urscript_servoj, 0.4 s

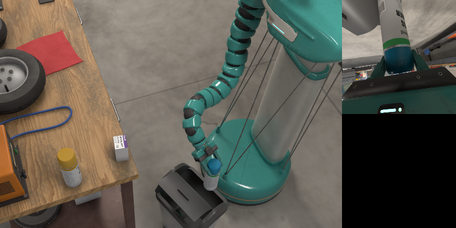R joints -19 5 -9 23 34 -34 -79, 413 252 700, -27 72 -64, -93 -36 0, 64. Torso joints 643. Camera 1001 1007 2428, -24 -52 -82, -93 36 4
servoj([-0.3401, 0.0797, -0.1508, 0.3999, 0.5925, -0.5886, -1.3861])
rq_move(108)
set_torso([0.643])

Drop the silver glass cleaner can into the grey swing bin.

servoj([-0.3371, 0.0866, -0.1307, 0.3514, 0.6226, -0.5411, -1.4845])
rq_move(130)
